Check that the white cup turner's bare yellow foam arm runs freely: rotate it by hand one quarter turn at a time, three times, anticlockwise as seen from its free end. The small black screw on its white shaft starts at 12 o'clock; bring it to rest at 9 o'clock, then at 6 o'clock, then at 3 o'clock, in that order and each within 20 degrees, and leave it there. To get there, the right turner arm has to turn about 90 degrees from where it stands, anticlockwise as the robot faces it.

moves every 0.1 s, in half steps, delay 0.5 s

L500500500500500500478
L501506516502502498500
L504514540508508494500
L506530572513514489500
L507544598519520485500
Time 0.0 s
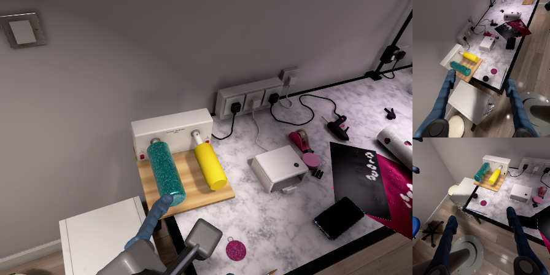C548 R592613296440570540556500583124e702611268 L505603293531567568567536435124e427596201

L506562614523522483500
L504578618525524481500
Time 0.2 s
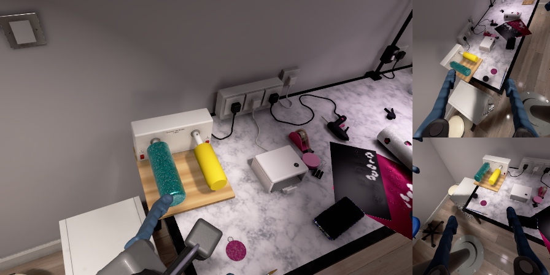C548 R592613296440570540556500583124e702611268 L505603293531567568567536435124e427596201

L502592614525526481500
L497602606527524481500
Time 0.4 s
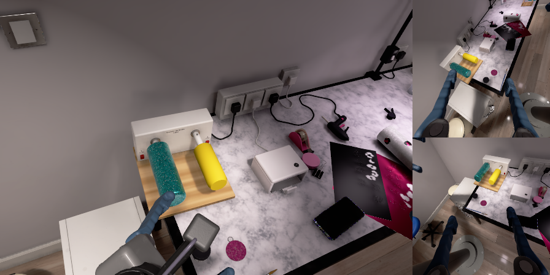C548 R592613296440570540556500583124e702611268 L505604296533565568566536434110e427596201

L495608600531522480500
L493614594535516478500
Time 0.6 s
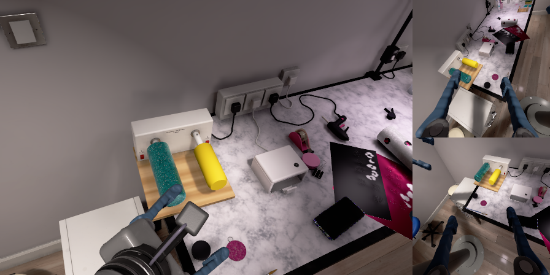C548 R592613296440569540556500583124e702611268 L506609306541559569563537431102e427600202

L495616590539510480500
L497616588543500480500
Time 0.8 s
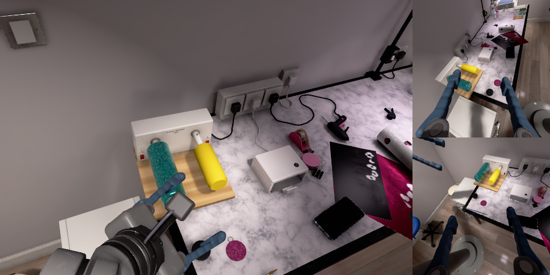C548 R592613296440569540556500583124e702611268 L507616315550552569559538429102e427604204

L504614582545488484500
L514612573545478486500
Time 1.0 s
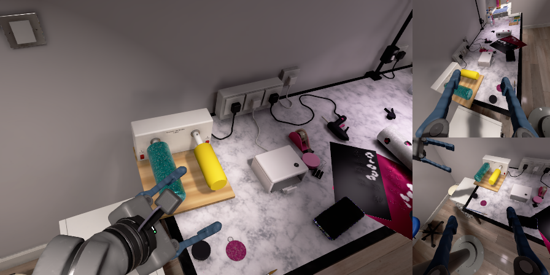C548 R592613296440569540556500583124e702611268 L506624323557544569556540428102e429611207

L525608563542468492500
L537604554536462496500
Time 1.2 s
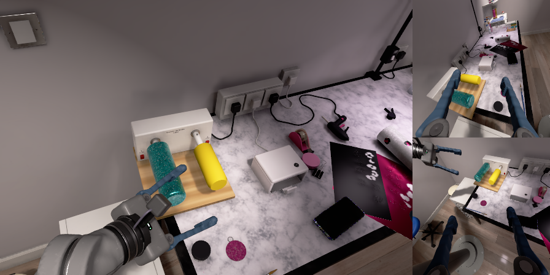C548 R592613296440569540556500583124e702611267 L506633330563534570555544429102e431620209

L548588542530460498500e565574515
L552576529522462499500e528522533
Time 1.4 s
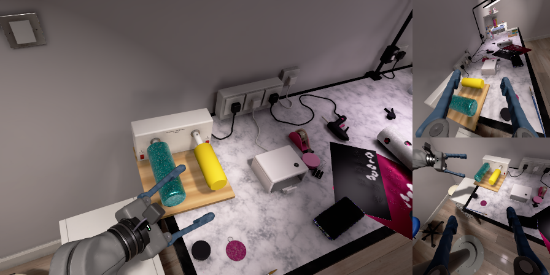C548 R592613296440569540556500583124e702611267 L506641337564522574558549435102e436633211

L547564522516464501500e514500541
L545566518510460503500e528514543
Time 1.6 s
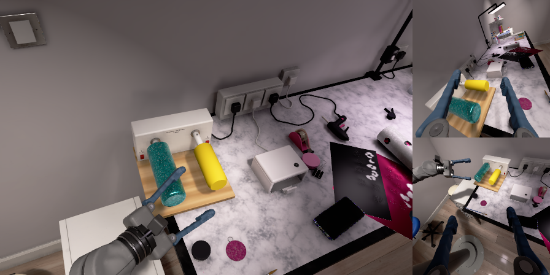C548 R592613296440569540556500583124e702611267 L508650343559510580564554446102e444647211

L549568517506456506500
L555568517504452508500
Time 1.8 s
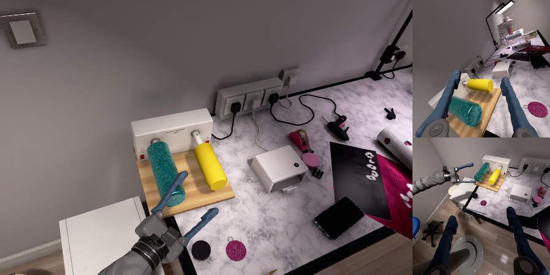C548 R592613296440569540556500583124e702611268 L510656346553505585568558455102e448652211

L553562519500448508500
L545554522498448508500
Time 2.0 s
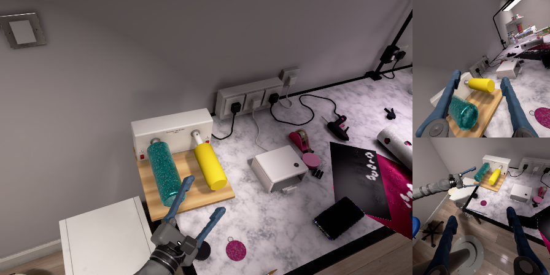C548 R592613296440570540556500583124e702611268 L515661348544499590573560466102e452657213

L533548526496448508500
L522542531494448508500
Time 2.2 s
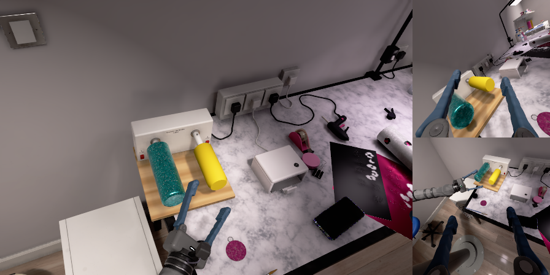C548 R592613296441570540556500583124e702611268 L519668350531496595576561478102e456658218

L510538536494448508500
L502534536492448508500
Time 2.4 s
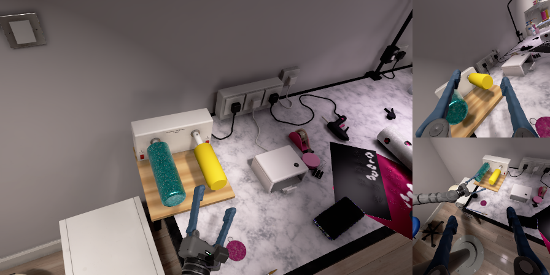C548 R592613296441570540556500583124e702611268 L524673352519495598577563489102e464664220

L494530536493448510500
L493524528492458508500
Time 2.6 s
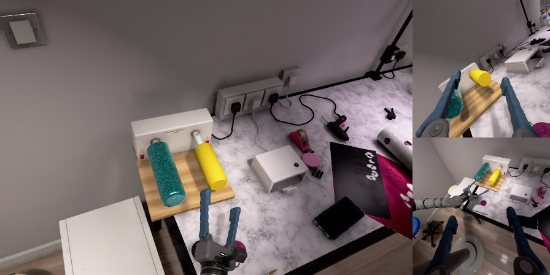C548 R592613296441570540556500583124e702611268 L526676353508496600577564497102e469668221

hold
hold
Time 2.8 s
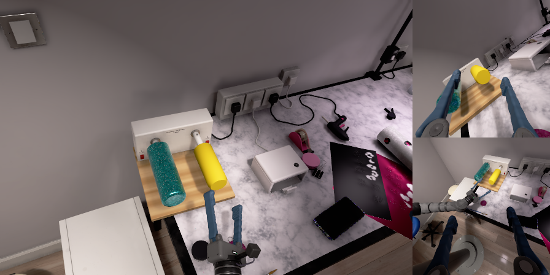C548 R592613296441570540556500583124e702611268 L528680356494497600575566506102e479673223

hold
L500500502500498500500
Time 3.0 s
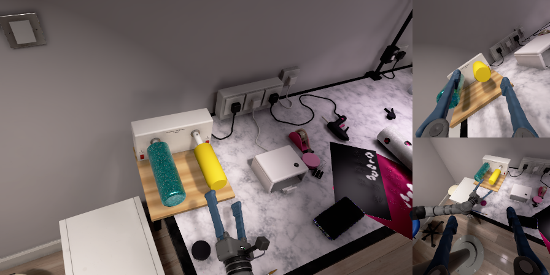C548 R592613296441570540556500583124e702611268 L528682359481498598572568515102e489676226

hold
hold
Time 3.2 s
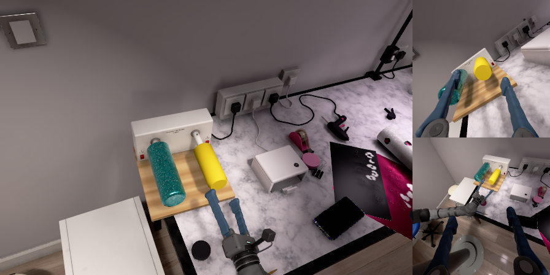C548 R592613296441570540556500583124e702611268 L527684361469500595567570522102e499678229

hold
L489502525
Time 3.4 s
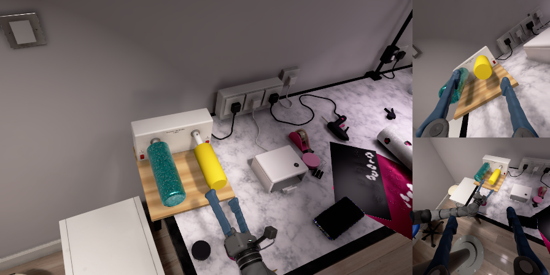C548 R592613296440570540556500583124e702611268 L527685361466500594567571524102e503678231

L479504549
L468504580
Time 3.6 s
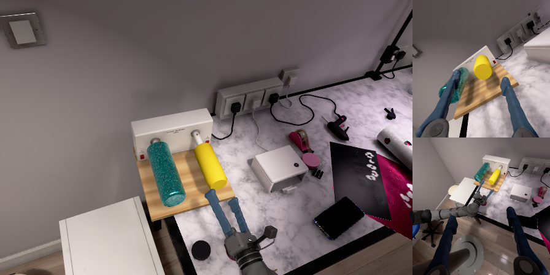C548 R592613296440569540556500583124e702611268 L527685362466500594566571524102e503678231

L465506592
L467502590
